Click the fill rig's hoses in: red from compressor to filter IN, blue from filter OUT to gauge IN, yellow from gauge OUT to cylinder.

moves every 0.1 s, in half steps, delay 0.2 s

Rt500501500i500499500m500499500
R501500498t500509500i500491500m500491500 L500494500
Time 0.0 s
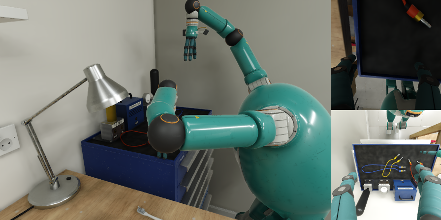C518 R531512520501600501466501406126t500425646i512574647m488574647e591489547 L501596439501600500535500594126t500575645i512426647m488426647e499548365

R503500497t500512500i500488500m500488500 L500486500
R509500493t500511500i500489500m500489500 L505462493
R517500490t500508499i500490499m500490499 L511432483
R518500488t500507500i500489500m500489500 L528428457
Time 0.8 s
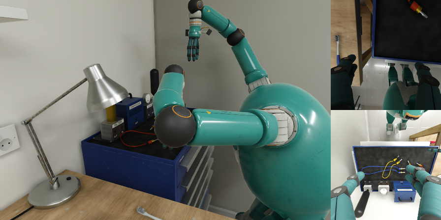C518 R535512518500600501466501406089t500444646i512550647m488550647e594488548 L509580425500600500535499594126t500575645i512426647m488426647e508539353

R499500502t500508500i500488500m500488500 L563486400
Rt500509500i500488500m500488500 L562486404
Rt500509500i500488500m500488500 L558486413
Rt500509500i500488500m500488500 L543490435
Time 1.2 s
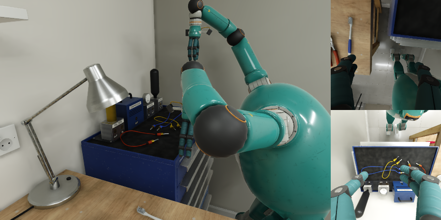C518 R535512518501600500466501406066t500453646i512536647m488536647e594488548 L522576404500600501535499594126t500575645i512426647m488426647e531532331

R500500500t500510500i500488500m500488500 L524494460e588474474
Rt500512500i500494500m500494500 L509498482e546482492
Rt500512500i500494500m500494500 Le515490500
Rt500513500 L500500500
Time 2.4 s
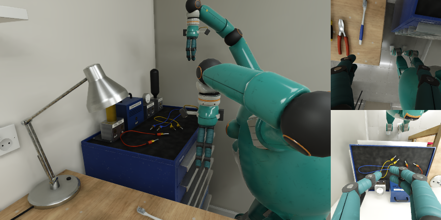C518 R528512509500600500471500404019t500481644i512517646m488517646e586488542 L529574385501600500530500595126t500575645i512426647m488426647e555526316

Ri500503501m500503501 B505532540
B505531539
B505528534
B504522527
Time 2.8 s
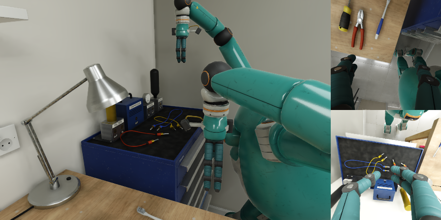C518 R515512486501600501482501402023t500479645i512520647m488520647e568488526 L529574364501600500519499598126t500575645i512426647m488426647e564526298

B502515519
B501507510
hold
hold
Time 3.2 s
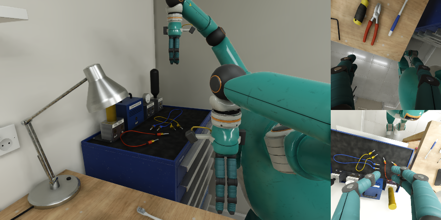C518 R509512473501600501488501401024t500479645i512520647m488520647e559488517 L531574352501600501513499599126t500575645i512426647m488426647e570526289

hold
hold
hold
hold
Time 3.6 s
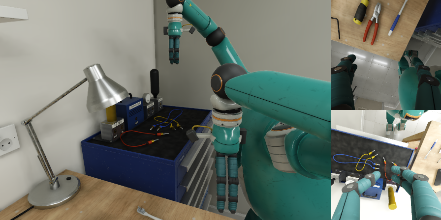C518 R509512475500600501488501401024t500479645i512520647m488520647e560488517 L531574353501600500513500599126t500575645i512426647m488426647e570526289

hold
hold
R501502498498500499500
R501504492496498499500
R503508488493494497500
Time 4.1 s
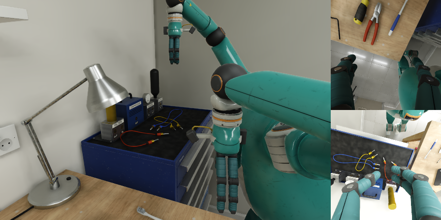C518 R509512474500600501488501401024t500479645i512520647m488520647e559488517 L531574353501600500513500599126t500575645i512426647m488426647e570526289

R503512482490490494500
R505516476486490492500
R507518471482488491500
R511518466477486489500e496510511
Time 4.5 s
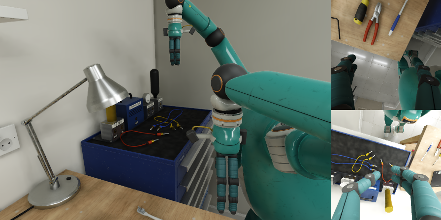C518 R510514471504600494493495400024t500479645i512520647m488520647e558490519 L531574353501600500513500599126t500575645i512426647m488426647e570526289

R516518459473484487500
R518518453468484488500
R522516451465484484500
R525510448460484482500e491520518
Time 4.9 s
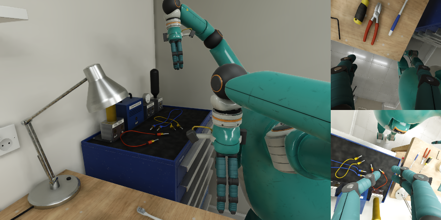C518 R513518462514597478502477403024t500479645i512520647m488520647e556493521 L531574353501600500513500599126t500575645i512426647m488426647e570526289

R528504445456486481500e492520520
R530496445454488480500e489524522
R532488446451490476500e489526523
R529480447448492473500e488532525
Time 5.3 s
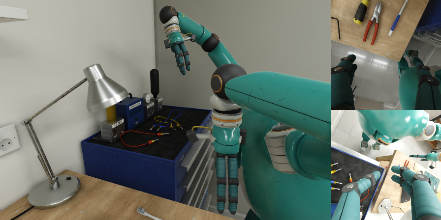C518 R519520450530583453508449414024t500479645i512520647m488520647e554497525 L531574353500600500513500599126t500575645i512426647m488426647e570526289

R526466450444496474500e492530527
R521460457443502469500e493532528
R515450463444506467500
R503446471445510465500
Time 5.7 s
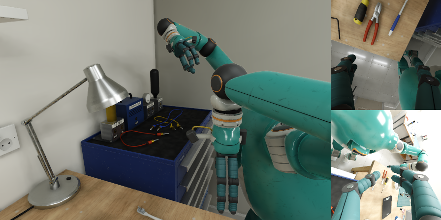C518 R525513438545552428498419441024t500479645i512520647m488520647e552503531 L531574353501600500513499599126t500575645i512426647m488426647e570525289

R491442479446516462500
R476442490448520458500
R462446498451524455500
R446456507456530448500
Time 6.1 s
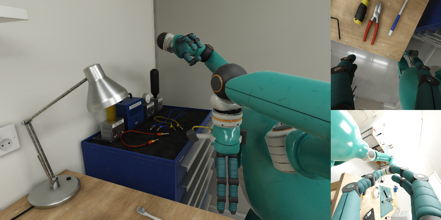C518 R525501432545507411470407478024t500479645i512520647m488520647e551511537 L531574353501600500513499599126t500575645i512426647m488426647e570526289

R427472510464536443500
R410496510475542438500
R404524503490542438500
R409550496506540442500
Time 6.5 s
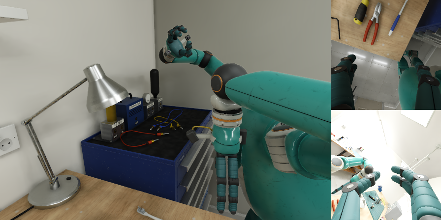C518 R508492433511464407432429519024t500479645i512520647m488520647e553519543 L531574353501600500513500599126t500575645i512426647m488426647e570526289

R417566493516538448500e505514510
R425576494522538451500e500514506
R435582502524536451500e502512507
R442588510523536453500e502508505
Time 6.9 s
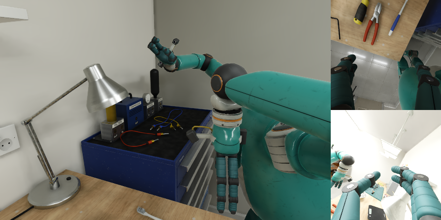C518 R491503432476473407418454534024t500479645i512520647m488520647e553522545 L531574353501600500513500599126t500575645i512426647m488426647e570526289

R450594517525536454500
R458598524525536454500
R466592532524536456500
R469592540526536456500
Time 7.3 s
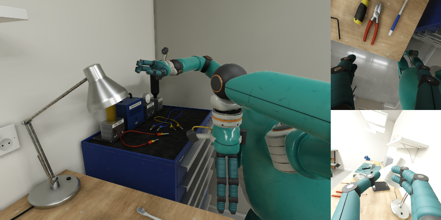C518 R479523435448503415417476550024t500479645i512520647m488520647e553524546 L531574353501600500513500599126t500575645i512426647m488426647e570526289

R478586541526534456500e494494493
R486580542528532457500e489500496
R496576542528528457500e485498490
R507568542527524459500e485494488
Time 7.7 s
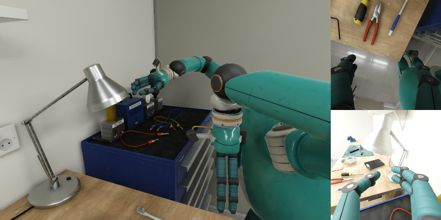C518 R472545445434540437428492569024t500479645i512520647m488520647e552525545 L531574353501600500513500599126t500575645i512426647m488426647e570526289

R516566541528520457500e485496490
R526556538527516459500
R535552535529512460500
R544542535528510462500
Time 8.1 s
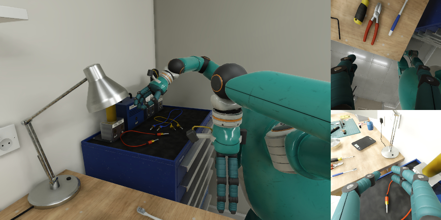C518 R475558453441567455437497578024t500479645i512520647m488520647e549523543 L531574353501600500513500599126t500575645i512426647m488426647e570526289

R549536534526508461500e486492486
R550530531525506465500e485500490
R550524531524502466500
R549516528521500468500
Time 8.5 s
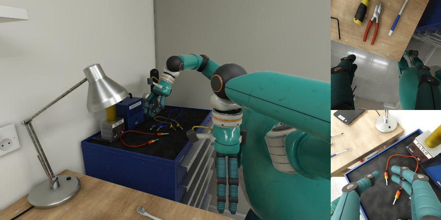C518 R485568461461588474442499581024t500479645i512520647m488520647e547522540 L531574353501600500513500599126t500575645i512426647m488426647e570526289

R546508525520500471500
R545506522519500473500
R541502521516498476500
R536500518513498479500
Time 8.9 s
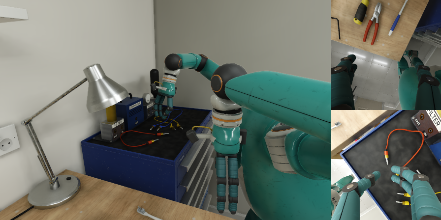C518 R496571467482598488442499581024t500479645i512520647m488520647e545520538 L531574353501600500513500599126t500575645i512426647m488426647e570526289

R532498517512498481500e491502494
R527498513511498483500
R520496510509498488500
R514498508506498491500
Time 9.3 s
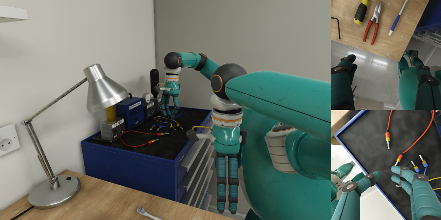C518 R504571471497600498441500580024t500479645i512520647m488520647e544520537 L531574353501600500513500599126t500575645i512426647m488426647e570526289

R510498506504498495500
hold
R502500501501500498500
hold
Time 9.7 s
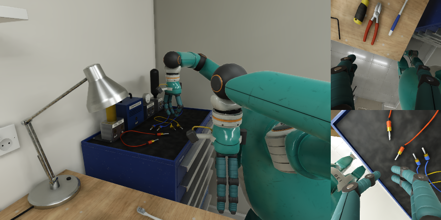C518 R507571473502600502439500580024t500479645i512520647m488520647e543520537 L531574353501600500513500599126t500575645i512426647m488426647e570526289

hold
hold
R493502495
R482508491
R461524478
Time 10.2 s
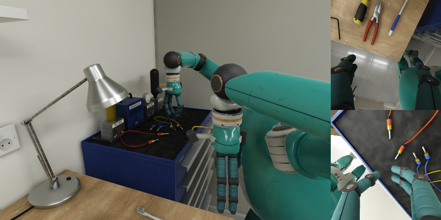C518 R507571473503600502440500580024t500479645i512520647m488520647e543520536 L531574353501600500513500599126t500575645i512426647m488426647e570526289

R440536466
R426544458500498500500
R423544457499494502500
R433536463501492503500
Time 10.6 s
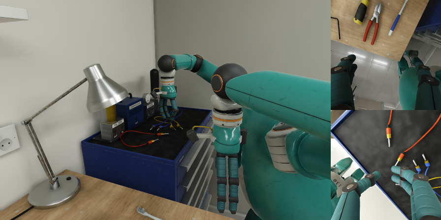C518 R498576467503600502439500580024t500479645i512520647m488520647e533523529 L531574353501600500513500599126t500575645i512426647m488426647e570526289

R447526471501490503500
R466514482499490502500
R484506492
R494502498
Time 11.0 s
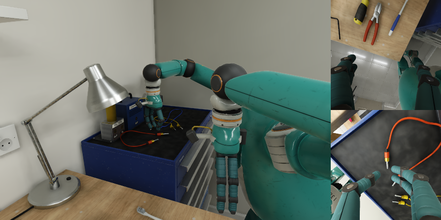C518 R484583460503600503434500576024t500479645i512520647m488520647e525527520 L531574353501600500513500599126t500575645i512426647m488426647e570526289

R498500499500498500500
R500500500
R501500498500500500500
hold
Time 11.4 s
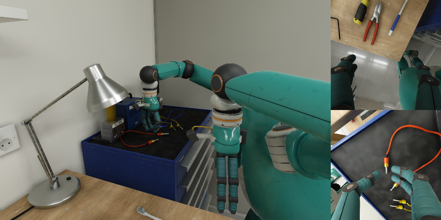C518 R483584459503600502433500574024t500479645i512520647m488520647e524527520 L531574353501600500513500599126t500575645i512426647m488426647e570526289

hold
hold
R498506499
R496516499500502500500
R493530495
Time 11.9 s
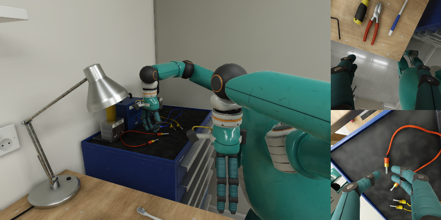C518 R483584459502600502433500574024t500479645i512520647m488520647e524528520 L531574353501600500513500599126t500575645i512426647m488426647e570526289

R490540492500504500500
R488544493
R491544494500504500500e490514492
R495538496
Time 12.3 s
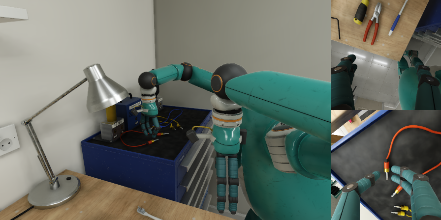C518 R481592458503600502435500576024t500479645i512520647m488520647e522531519 L531574353501600500513500599126t500575645i512426647m488426647e570526289

R498530499
R500522500
R500512500
hold
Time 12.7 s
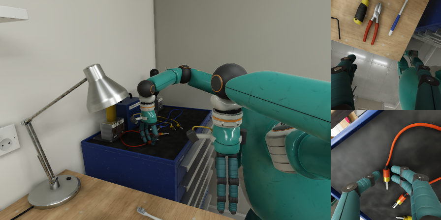C518 R480598457502600502436500576024t500479645i512520646m488520647e521534518 L531574353501600500513500599126t500575645i512426647m488426647e570525289

hold
hold
Rt500499501
Ri500500501
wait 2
R498504499t500504500i500496500m500495500
R497502501500502500500
Rt500505500i500495500m500495500
Rt500505500i500495500m500495500
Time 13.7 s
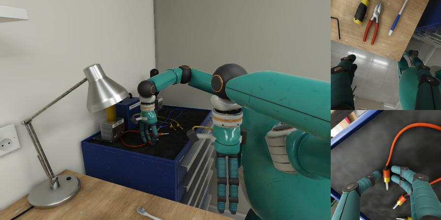C518 R480598457502600502436500577019t500482645i512518646m488517647e521534518 L531574353501600500513500599126t500575645i512426647m488426647e570526289

Rt500505500m500495500
R500502500t500505500i500495500m500495500
Rt500500499i500495500m500499500
R499502502i500498500
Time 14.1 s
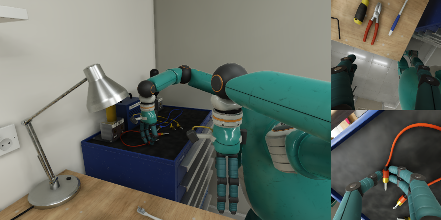C518 R480598457502600502436500577011t500485646i512514647m488513647e521534518 L531574353501600500513500599126t500575645i512426647m488426647e570526289

Rt500510495i500494497m500491496
Rt500521491i500488494m500484493
R500500500t500527486i500482491m500479490
R500496500t500520491i500486494m500484493
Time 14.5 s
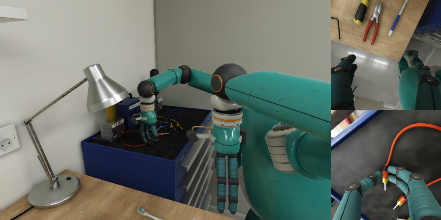C518 R480598457502600502436500577008t500487644i512512646m488512646e521534518 L531574353501600500513500599126t500575645i512426647m488426647e570526289

R500492500t500517493i500488495m500485494
R500484500t500517492
R500462504500494500500
R502442512501484498500
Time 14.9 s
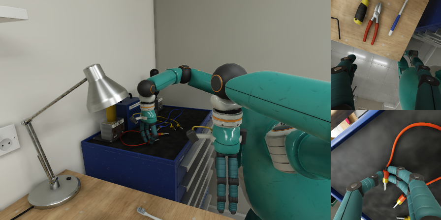C518 R480597457502600502436500577007t500488645i512512646m488512647e521533518 L531574353501600500513500599126t500575645i512426647m488426647e570526289

R504446527501458498500
R508462546500434500500
R510478558500420500500e527498541
R511484560500416500500t500518491i500486494m500484493e533494543
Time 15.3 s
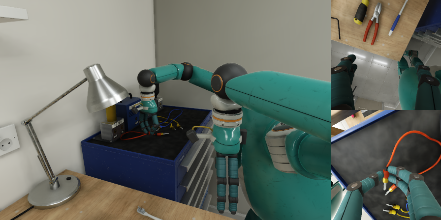C518 R481586463502600503417500556007t500488645i512512646m488512647e525530522 L531574353501600500513499599126t500575645i512426647m488426647e570526289

R510486558502416501500t500521489i500484493m500482492e531504542
R510490558503416499500t500523488i500483492m500480491e528510539
R510496558501416498500t500524487i500482491m500479490e533508541
R510500558501416498500
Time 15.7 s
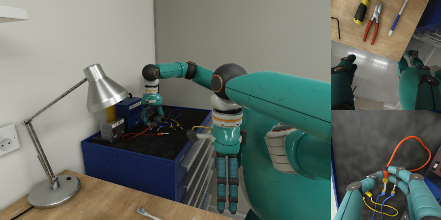C518 R483583477499600504401500489007t500488645i512512646m488512647e532530531 L531574353501600500513499599126t500575645i512426647m488426647e570526289

R510504558500416500500
R510508558501414498500
R506510556502416501500
R503512553502420501500
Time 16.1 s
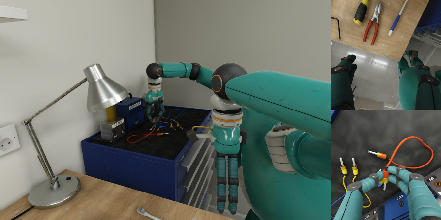C518 R485584488498600502421500439006t500488645i512512646m488512647e539533540 L531574353501600500513499599126t500575645i512426647m488426647e570526289

R496514543501434498500e522506520
R487516533501448498500
R486512520500468500500t500521489i500483493m500481492
R488508508500484500500t500517492i500487495m500485494
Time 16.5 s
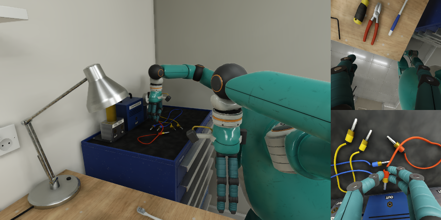C518 R484587498497600502459500409006t500488645i512512646m488512647e544535544 L531574353501600500513500599126t500575645i512426647m488426647e570526289

hold
R498502499500498500500
hold
hold
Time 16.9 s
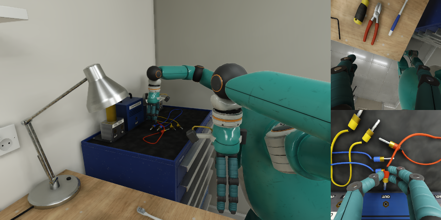C518 R482588499497600501466500406007t500488645i512512646m488512647e544536544 L531574353501600500513500599126t500575645i512426647m488426647e570526289

hold
R490500505
R477500510500498500500
R464500514500496500500
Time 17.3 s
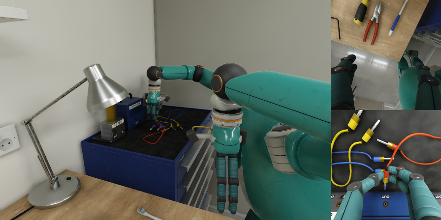C518 R482588499497600501466500406007t500488645i512512646m488512647e543536544 L531574353501600500513500599126t500575645i512426647m488426647e570526289

R459500516500494500500
R459500516500494500500
R464500514502494501500
R472500511
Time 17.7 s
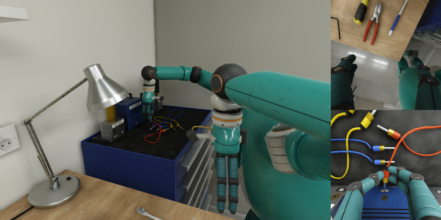C518 R473588503497600501470500405007t500488645i512512646m488512647e539538541 L531574353501600500513500599126t500575645i512426647m488426647e570526289

R477498510
R482498508
R484500507
hold
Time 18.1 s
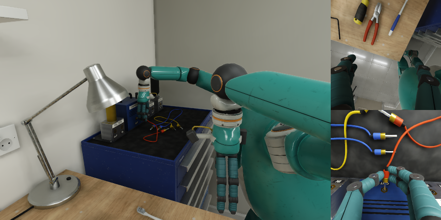C518 R468588505497600501471500404007t500488645i512512646m488512647e536538539 L531574353501600500513500599126t500575645i512426647m488426647e570526289

R497500501499500502500
hold
hold
R493500502
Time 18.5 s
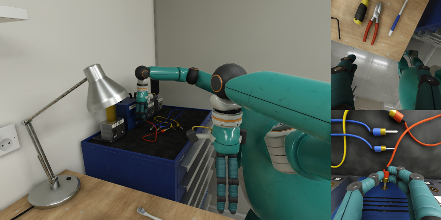C518 R467588505496600501471500404007t500488645i512512646m488512647e536539539 L531574353501600500513500599126t500575645i512426647m488426647e570526289

R488500504
R483500506
R479498509t500519491i500486494m500484493
R475498509t500521489i500484493m500482492
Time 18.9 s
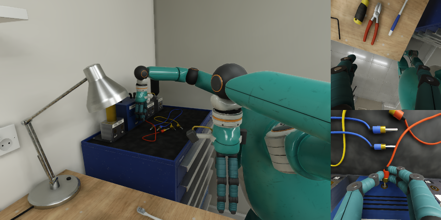C518 R465588506496600501471500404007t500488645i512512646m488512647e535539538 L531574353501600500513500599126t500575645i512426647m488426647e570526289

R475500509t500523487i500482491m500480490
R475498509t500524487i500481491m500479490
R476498508
R481498505
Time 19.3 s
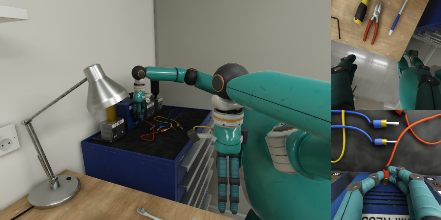C518 R463588507497600501472500404006t500488645i512512646m488511647e532540536 L532574353500600500513500599126t500575645i512426647m488426647e570526289

R486498503
hold
hold
R493498502
R499498497499500502500e506490502
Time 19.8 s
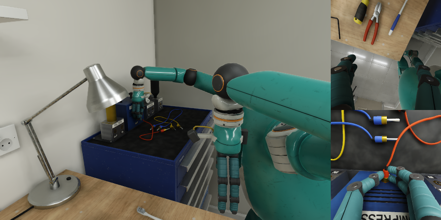C518 R462588508497600501472500404006t500488645i512511646m488511647e532540535 L532574353500600500513500599126t500575645i512426647m488426647e570526289

R501498496500500500500
R501498496
hold
hold
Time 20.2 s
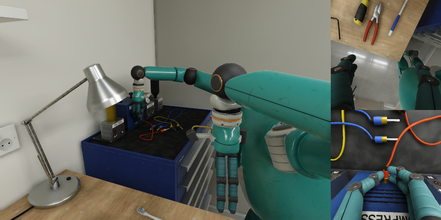C518 R462588508497600501472500404006t500488645i512511646m488511647e533538536 L531574353501600500513500599126t500575645i512426647m488426647e570525289

hold
Rt500522488i500484492m500482491
R499498497t500510495i500494497m500492496
Rt500496500i500505500m500504499
R499496497t500491501i500509501m500509500
R501492498t500491501i500509501m500509500
R505486498t500493501
R520470493t500497500i500502500m500503500
